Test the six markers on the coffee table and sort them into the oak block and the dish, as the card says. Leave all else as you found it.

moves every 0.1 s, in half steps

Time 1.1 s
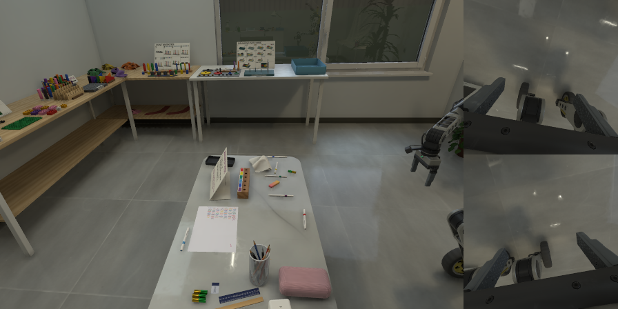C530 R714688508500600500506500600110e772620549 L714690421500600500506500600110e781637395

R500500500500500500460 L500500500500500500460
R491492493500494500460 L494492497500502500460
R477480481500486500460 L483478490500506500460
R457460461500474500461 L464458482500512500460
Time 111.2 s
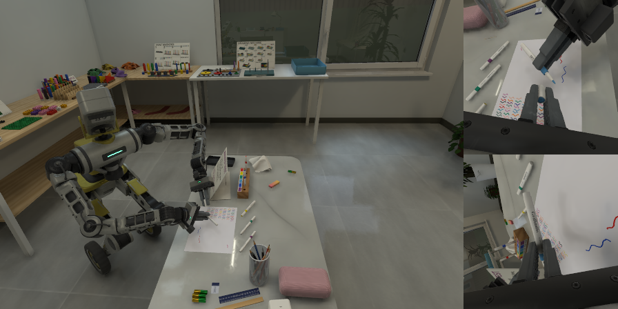C530 R464716485569552550466585459010e355690446 L461713499521565427407536506011e444663610

R501504508425456451500 L506540503496468531500
R503504508428456454500 L506540503494468531500
R503504508428454456500 L506538503494468529500
R501508508426456457500 L504540503495468529500
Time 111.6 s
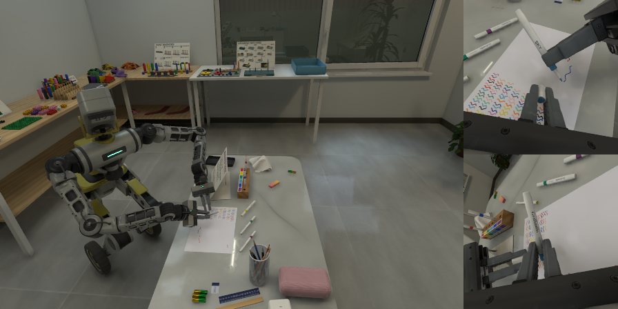C530 R465717487571554545513552416010e355688445 L463721500523568430403514481011e444668608

R501512506431458460500e505484489 L504540503495470527500
R503518506448468472500e505488493 L502542504496478521500
R502524504468480484500e502498502 L502538502498486512500
R502524504485492492500e501504506 L502528500
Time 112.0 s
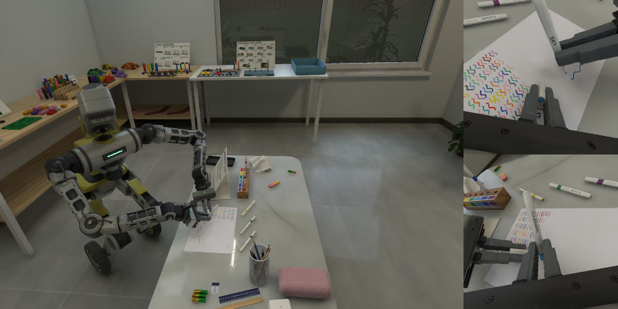C530 R465720488573555541537518409010e356686444 L463729500524569432406501467011e443673607

R502520502 L500518500498498502500
R502514500 L500512502
R502508500 L498512502
hold
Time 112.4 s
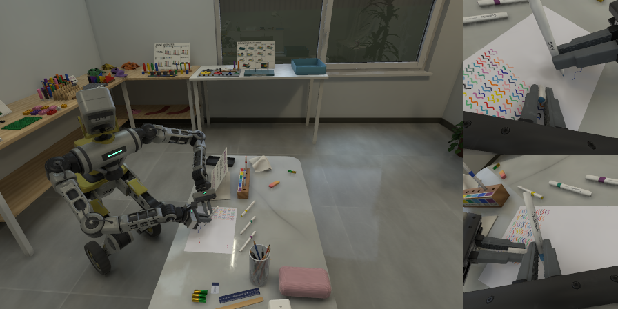C530 R465723488573555540538516409010e356687445 L463731500524568431406500466011e442674607

hold
R497504492
R494504487
R500504486
R508504487
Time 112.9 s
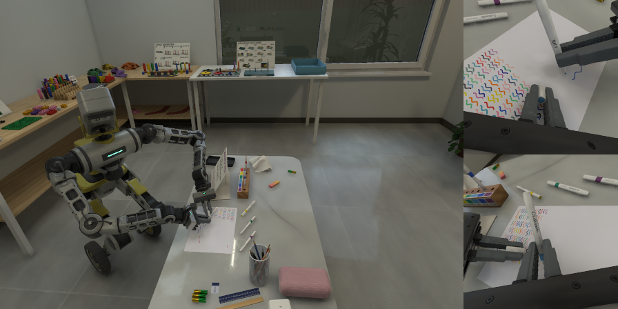C530 R465723487573555540538516409010e356687444 L463731500525568431406500466011e442674607

R512504486
R512504486
R504502485
R496502482
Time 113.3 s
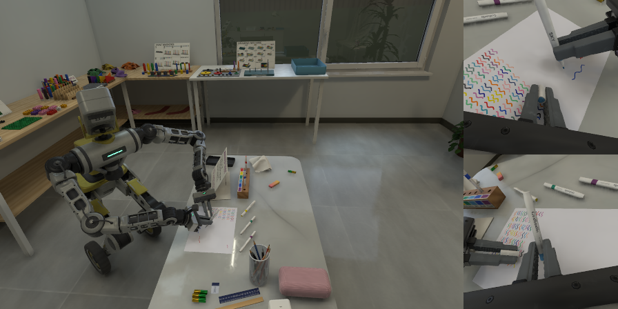C530 R467723484573555541538516409010e357686445 L463731500525568431406500466011e442674607

R492504483
R494504485500498500500
R501504488
R508504487
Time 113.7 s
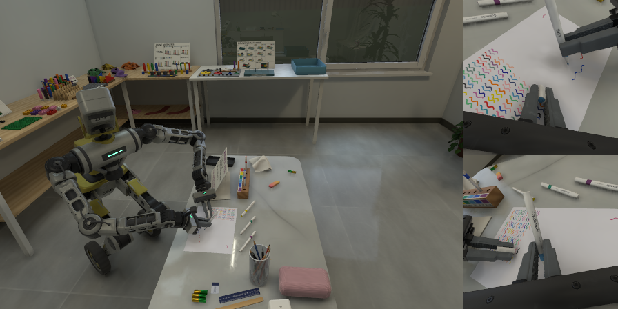C530 R466723481573555541539516409010e356687443 L463731500525568431406500466011e442674607

R514504486
R514504486
R504502485
R496502484
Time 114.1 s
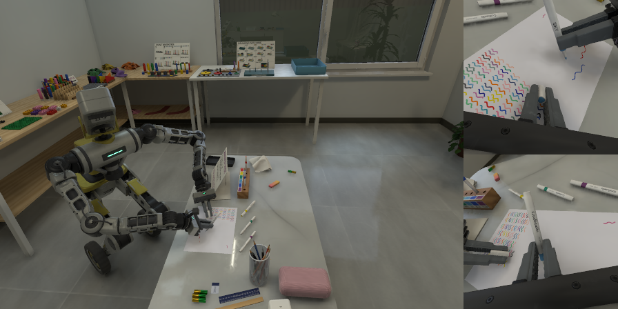C530 R468723479573555541539516409010e357686444 L463731500525568431406500466011e442674607

R495496491 L498506502
R496488499502502502500 L498496502504500500500
R496476502513508506500 L498482500503506496500
R497472504528516513500 L498466498503512490500
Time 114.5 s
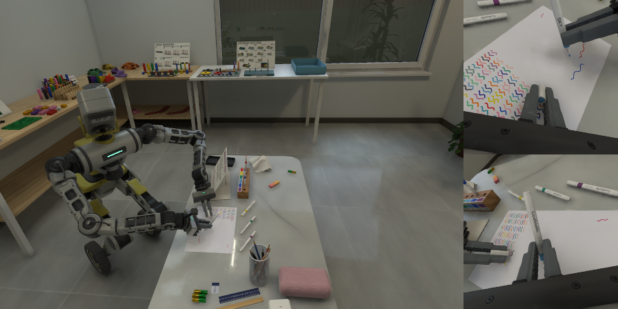C530 R467722477573555541537518409010e356685443 L463730500524569432406501467011e442673607

R495478505545526525500 L498462498504520481500
R495486509561536535500e500498498 L496460497505526475500
R495490511569542540500 L496460497507530473500
R495492511572544542500 L494460497506532471500
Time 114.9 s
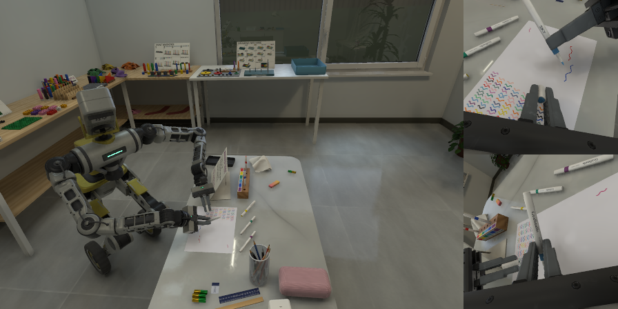C530 R466717479571554546504562421010e355685442 L462720499523567430403519486011e444668608

R495494511570542544500 L496462499505532471500
R495496511570540546500 L496462499505530471500
R495496511568540546500 L494464497505530471500
R495498511566540546500e500500502 L494464497505530471500
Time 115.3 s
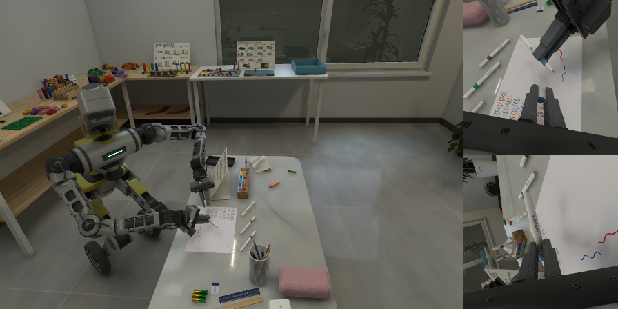C530 R465716481568552552459586468010e355687444 L461712499521565427409540509011e444664610

R495496511566540548500 L496464497505528471500
R495496509564538548500 L495466495505528471500
R494496513554532542500 L497476492503524477500
R496494513538524532500 L499486490502516484500
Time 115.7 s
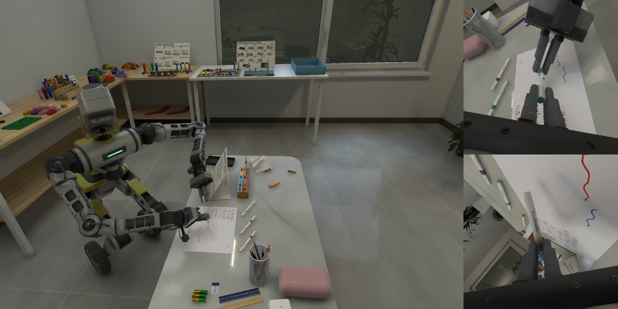C530 R464715483566550556432571517010e356688444 L460705498519564425421555527011e444660610

R495494511520512518500 L501496490501508490500
R497492510509504505500 L501502492501504496500
hold
hold
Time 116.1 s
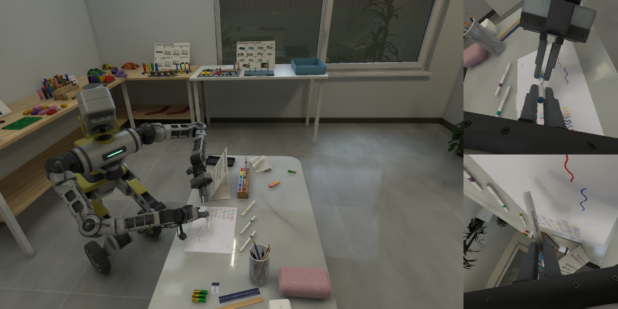C530 R463714485565549558427560532010e355688444 L460705496519563425427560532011e445661609

R500500500500500500500
hold
L500502500
R500498502 L502502498
R499496504 L501504496
R497494508 L503508492
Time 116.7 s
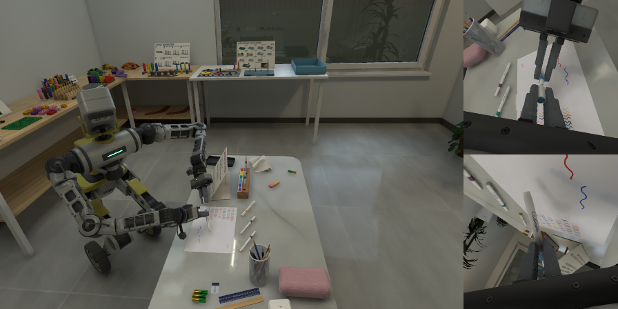C530 R463713486565549558427560532010e355688444 L461705496519563425427560532011e445661609

R497492510 L502510488
R498490512 L502510488
R498488512 L502510488
R496490513498500500500 L505510489
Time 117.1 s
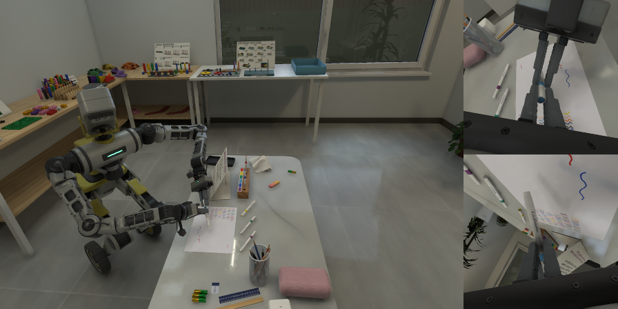C530 R462711488566549557427560532010e355687444 L461707493518563425427560532011e446663606

R497492510 L505510489
R496488517502498500500 L505510491
R496486521 L503510492
hold
R496488521
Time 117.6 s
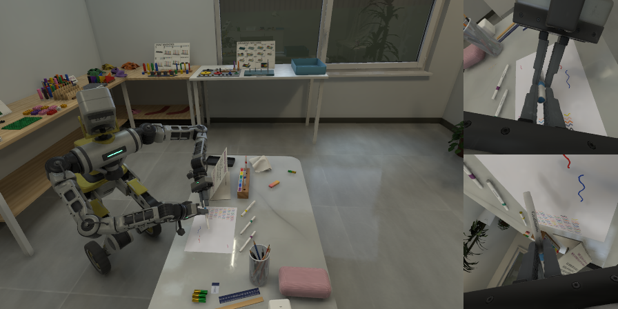C530 R462711487566551555427560532010e355687443 L461708492518563425427560532011e447663605

R498492514 L502504498
R499496510 L502500504
R501498506 L502500502
hold
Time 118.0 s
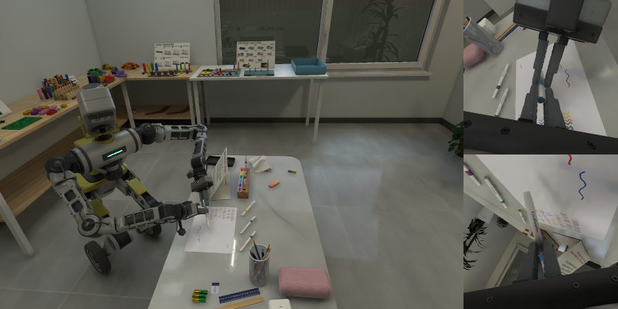C530 R462711488565550557427560532010e355687444 L461707493518563425427560532011e446663606

hold
L500500500
L500500500500500500518
hold
hold
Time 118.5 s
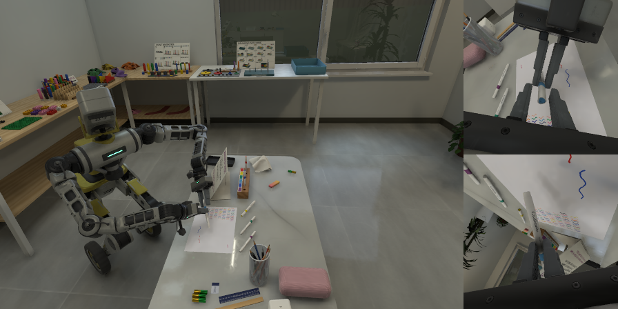C530 R462711489565549557427560532010e355687444 L461707493519563425427560532029e446663606

hold
L500498502
L497492510
R500500498 L495482521
R497498494498500502500 L493470537
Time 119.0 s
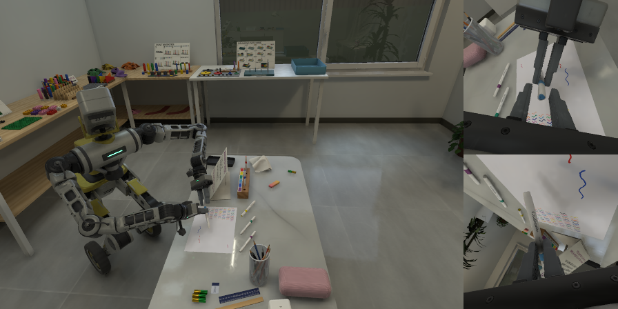C530 R462711489565549557427560532010e355687444 L461706494519563425426560532029e446662608

R493496489499502504500 L490462546
R480490472497504510500 L490468535
R466484454494504517500e483468458 L493480521
R456476437491506523500 L497492510
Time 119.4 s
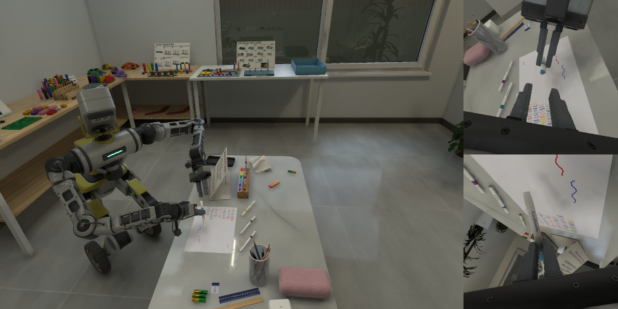C530 R458709483563556554423555532010e353683438 L459699503519563425427560532029e442656616

R447472428489508528500
R442470421489508528500
R439470417489508528500
R439472415489508528500
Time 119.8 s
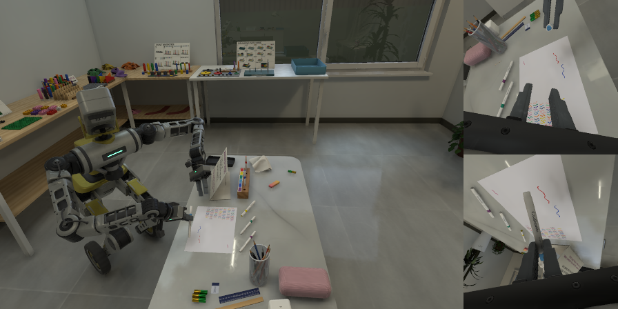C530 R447703468555570547416543533010e346674428 L459699503519563425427560532029e442656616

R437472413489508528500
R434470409489510526500e466452466
R432470408487510526500e464448468
R430470404487510526500
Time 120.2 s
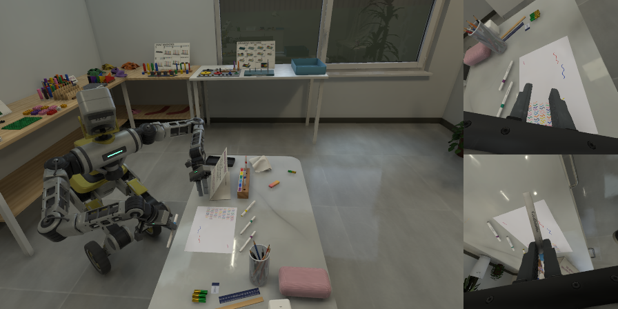C530 R433697449543583536412530537010e338664421 L459699503519563425427560532029e442656616

R425470398487512526500
R422470393487512526500
R420470391485512526500
R420470389485512524500
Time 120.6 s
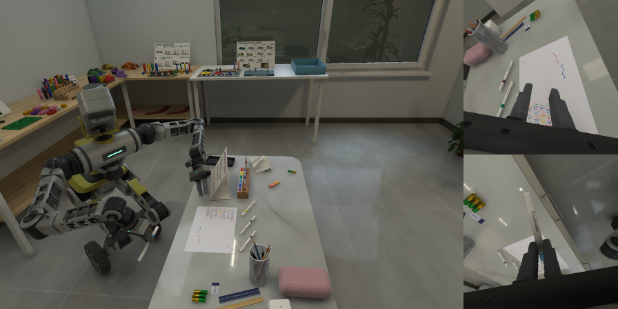C530 R414689423527594523411515543010e330656416 L459699503519563425427560532029e442656616

R418470387485512524500
R415470386485512524500e471460492
R415470384483512522500
R413470380483512522500
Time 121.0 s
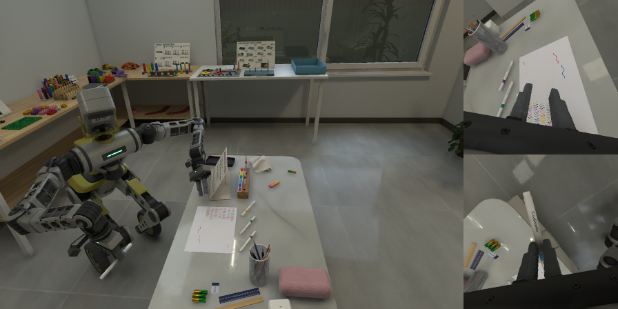C530 R398683401514598512413506549010e323648414 L459699503519563425427560532029e442656616

R415472384484510520500
R432476410486508516500
R456484441489506511500
R480494470
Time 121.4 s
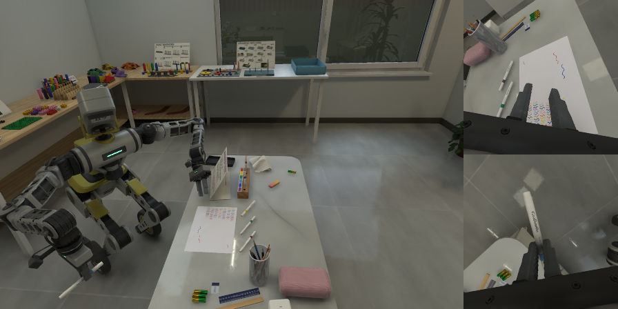C530 R381677379501600500417500556010e322643414 L459699503519563425427560532029e442656616

R495500491
hold
R500500500
hold
B500500503
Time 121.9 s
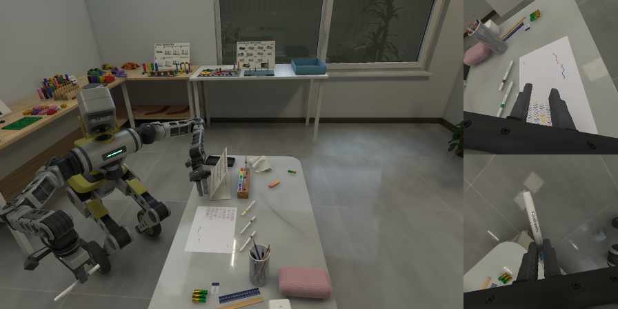C530 R380677377500600500417500556010e322643414 L459699503519563425427560532029e442656616

B500500508
B500500514
B500500519
B500500525
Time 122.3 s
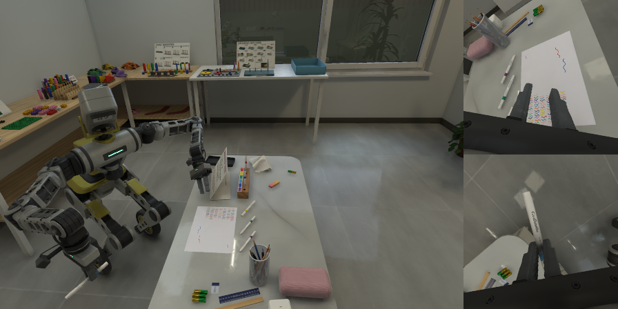C530 R387677379500600500415500552010e327643414 L460699508521563426425560529029e439656620

R502500502 B500500530
L500500502 B500500536
R502500500 B500500541
B500500546
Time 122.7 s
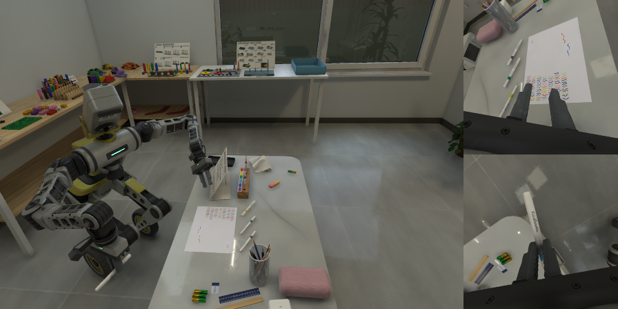C530 R404677386500600500410500543010e340643414 L463699522529563428423560521029e429656631

B500500551
B500500555
B500500559
R500500502 B500500563
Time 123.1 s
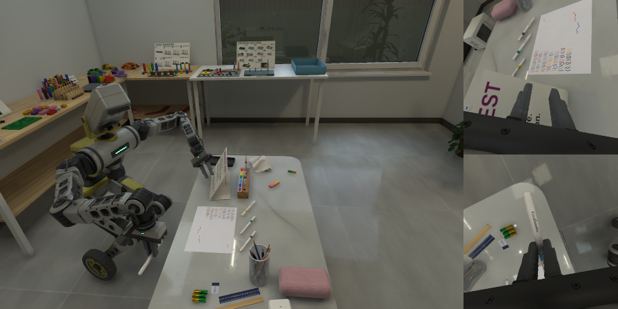C530 R431677401500600500403500525010e361643416 L463699546542563435420560506029e412656645

B500500567
L500500500500498500500 B500500571
R502500500 B500500574
L498500500 B500500576
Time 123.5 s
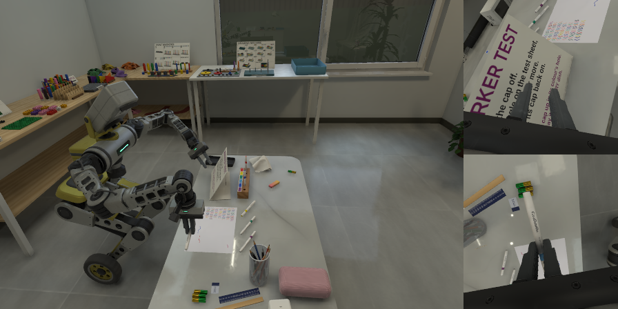C530 R459678426500600500400500503010e387643424 L459699574556563446421560488029e388656659

B500500578
B500500581
B500500583
L500500502 B500500584
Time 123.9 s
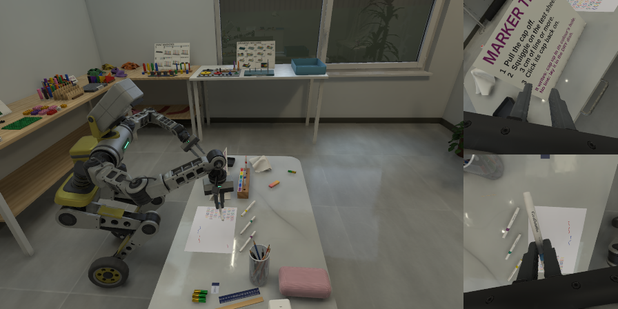C530 R483677460500600500402500479010e413643440 L446699603567563462426560469029e357656668

B500500584
B500500585
B500500585
B500500585
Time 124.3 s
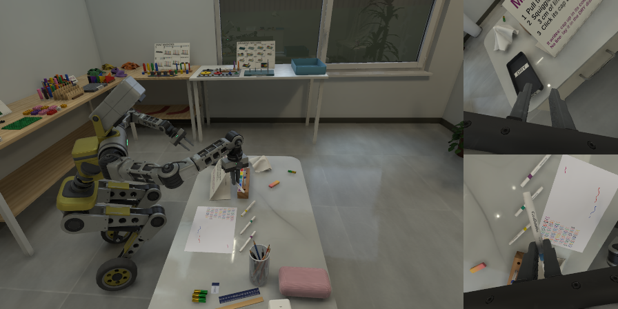C530 R499677500500600500411500454010e436643464 L426699629575563481437560451029e323656669

B500500584
B500500583
B500500582
B500500580
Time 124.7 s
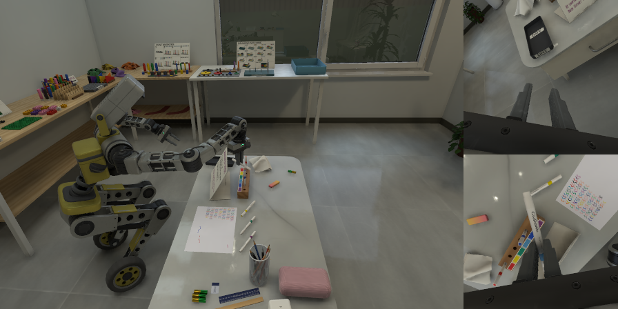C530 R503677537500600500423500436010e452643491 L403699647577563498449560438029e290656661

B500500578
B500500576
B500500573
L502500500 B500500569
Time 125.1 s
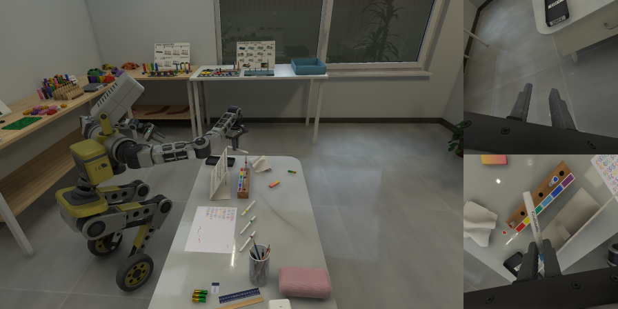C530 R498677580500600500443500418010e459643519 L373699660575563518467560427029e263656647

B500500566
B500500562
R500500498 B500500558
B500500554
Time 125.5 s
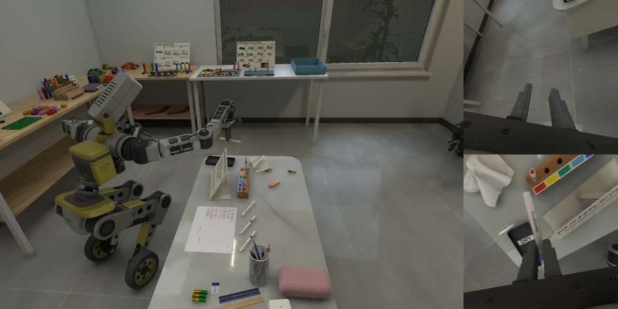C530 R489677606500600500457500410010e461643543 L353699665571563530480560422029e244656631

B500500549
B500500544
L502500500 B500500539
B500500534
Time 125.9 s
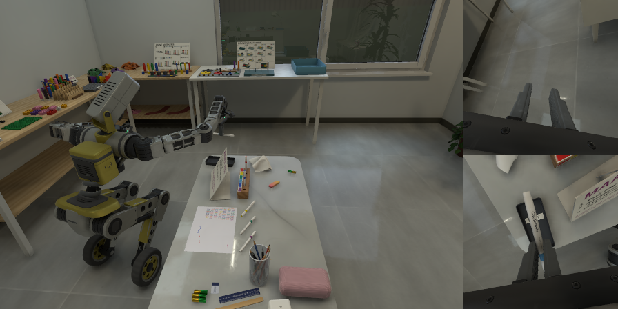C530 R477677629500600500471500404010e459643560 L334699666566563540491560420029e232656618

B500500529
R502500498 B500500524
B500500518
R502500498 L502500500500502500500 B500500512
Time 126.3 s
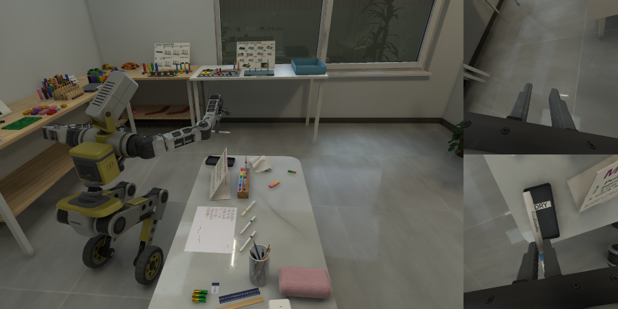C530 R471677637501600500477500403010e457643569 L326699666564563544496560420029e226656610

B500500506
hold
hold
R500512500
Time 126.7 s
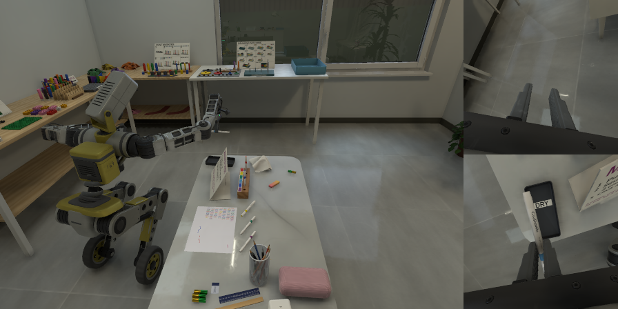C530 R470677638500600500478500402010e457643570 L325699665563563544497560420029e226656609

R500528500
R500550500
R500566500
R502578498500502500500
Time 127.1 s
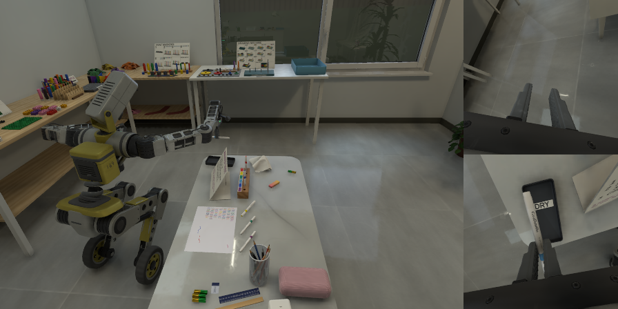C530 R470688638500600500478500402010e458648569 L325699665563563544497560420029e226656609

R502580498
R500580500
R498580500
R500582500
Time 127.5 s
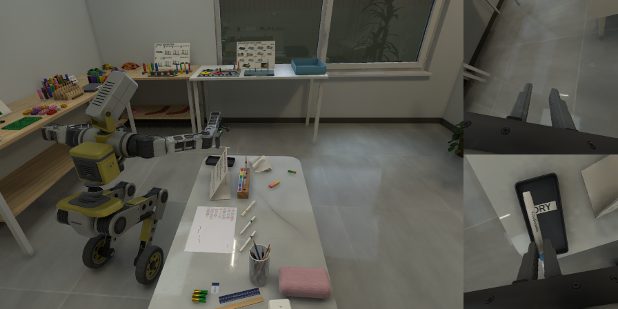C530 R470708638500600500477500403010e458656567 L325699665563563544497560420029e226656609

R500582500e498524496
R500580500500502500500
R500576500
R500566500
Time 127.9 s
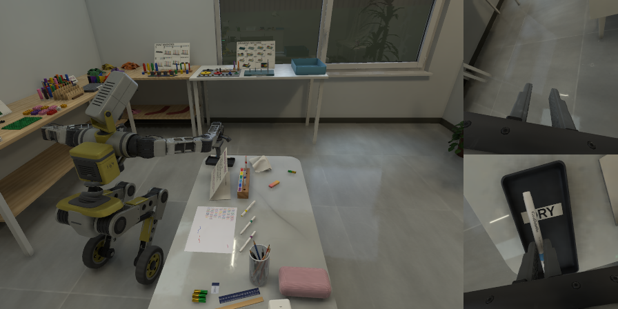C530 R470725638500600499477499403010e457662567 L325699665563563544497560420029e226656609

R500550500
R500532500
R500516500500500500510
R500506500500500500506
